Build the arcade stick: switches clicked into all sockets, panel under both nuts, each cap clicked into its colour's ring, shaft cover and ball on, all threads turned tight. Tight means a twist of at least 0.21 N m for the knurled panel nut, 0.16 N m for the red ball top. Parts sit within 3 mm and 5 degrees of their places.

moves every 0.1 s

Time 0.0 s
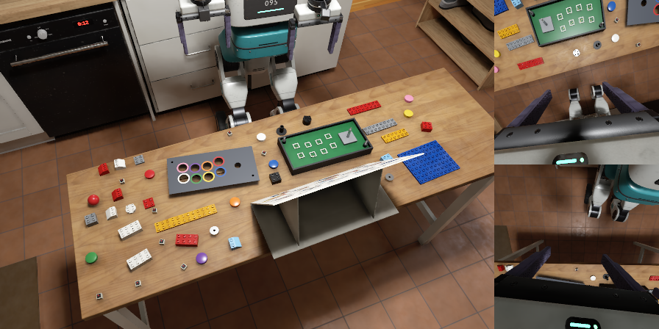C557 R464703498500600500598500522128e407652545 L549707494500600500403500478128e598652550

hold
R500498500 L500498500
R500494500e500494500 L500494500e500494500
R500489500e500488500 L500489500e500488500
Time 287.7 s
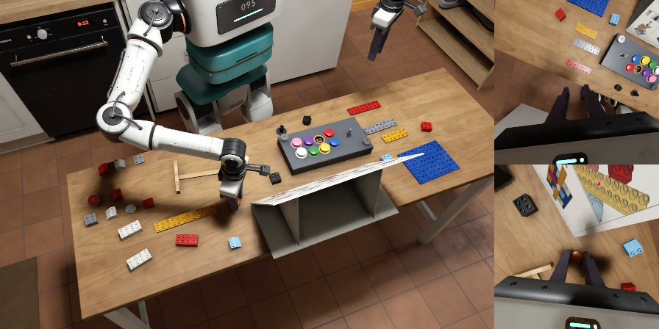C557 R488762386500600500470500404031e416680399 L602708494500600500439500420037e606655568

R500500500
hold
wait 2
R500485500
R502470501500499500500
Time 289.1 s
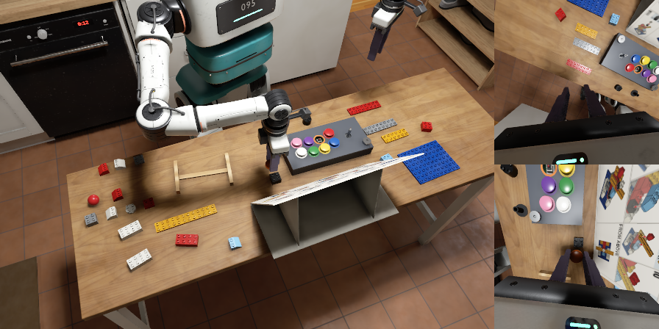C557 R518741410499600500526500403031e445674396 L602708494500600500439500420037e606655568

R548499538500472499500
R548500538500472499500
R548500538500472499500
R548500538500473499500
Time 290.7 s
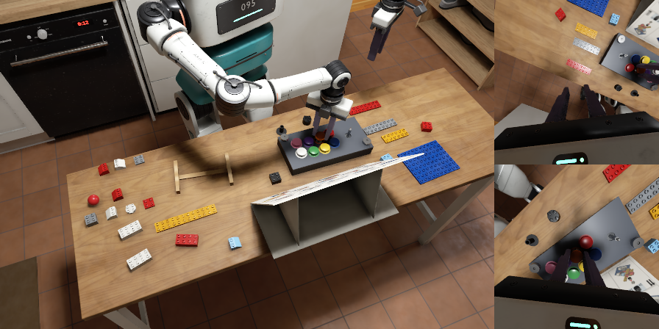C557 R558748442499600500589500455031e488676418 L602708494500600500439500420037e606655568

R499507500
R500507500
R500507500
R500506500
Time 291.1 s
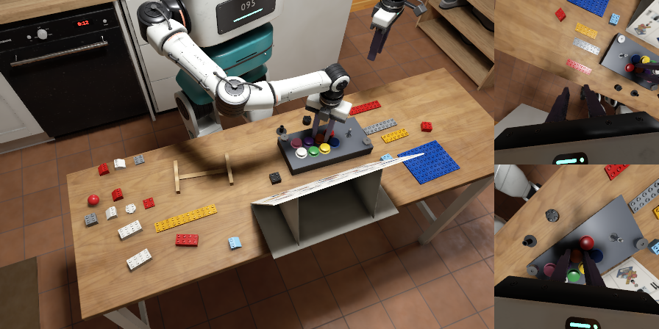C557 R558751442499600499589500455031e488677418 L602708494500600500439500420037e606655568

R500507500
R500508500
R500509500
R500508500501500500500 L501501499
R500505499
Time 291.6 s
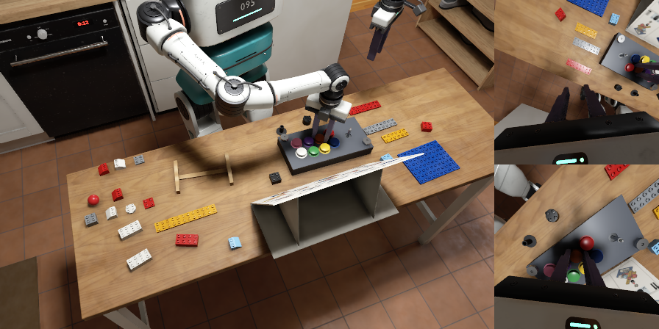C557 R558751442500600499589500455031e488678418 L602708495500600500439500420037e606655568

R500502500
R500500500
R500498500
R500497500
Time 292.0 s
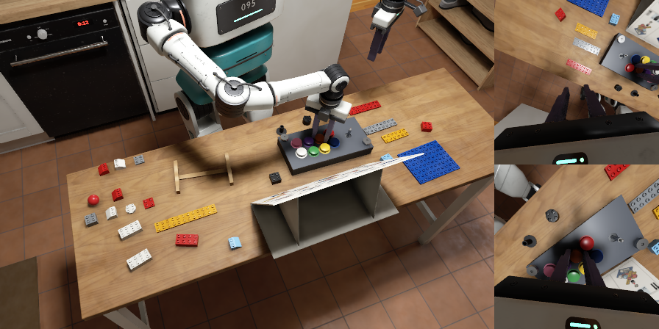C557 R558751442500600500589500455031e488678418 L602708494500600500440500420037e606655568

hold
hold
R500497500500500500510
R500497500500500500506
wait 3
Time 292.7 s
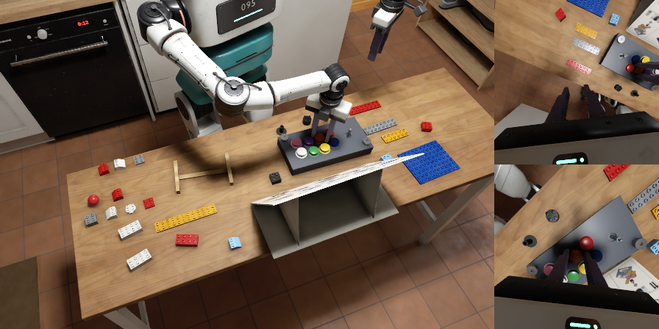C557 R559750442500600500589500455037e488677418 L602708494500600500439500420037e606655568

hold
R498495499 L493504497500500500491
R496484498 L480511491
R486478493 L467517484500502500500e505495481
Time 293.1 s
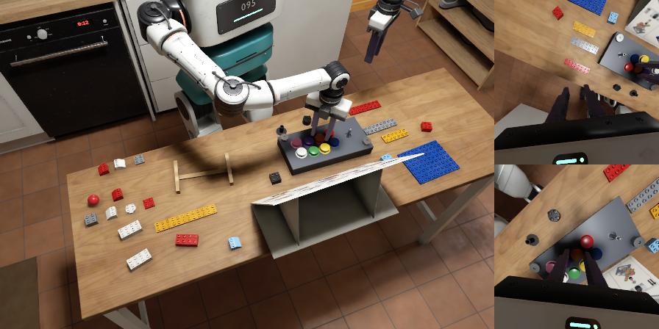C557 R558747441500600500589500455037e487675416 L598710492500600500440500420037e606655566

R470478485 L457522479500503500500
R458481479 L451525476499503500500
R452485476 L449527476499503500500
R450487476 L449527476500503501500
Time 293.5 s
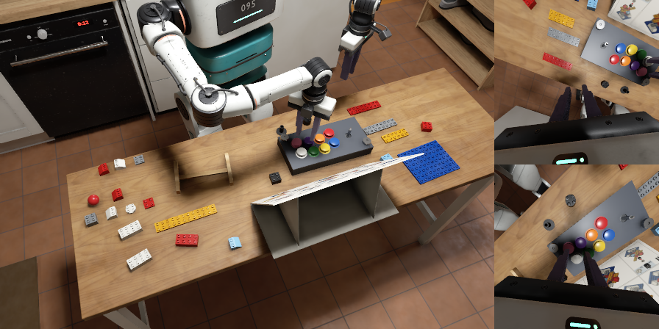C557 R541738433501600500589499455037e471672404 L578721482501600500436501423028e610654550

R450488475 L449527476500504501500
R449488475 L449526475499504501500
R449488475 L449526475499503501500e492508440
R449488475 L449527475499503500500e486510438
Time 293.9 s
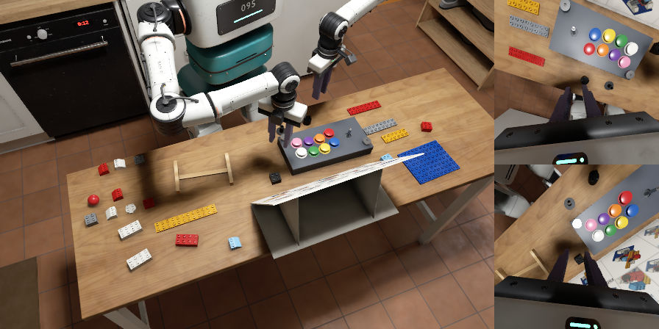C557 R519733422501600500589499455037e448669396 L555733472500600501432501427028e609657523

R449488475 L449527475499504500500e479514438
R449488475 L451527477499504501500
R449487475 L455528478499503501500
R451490477 L465527483499502501500
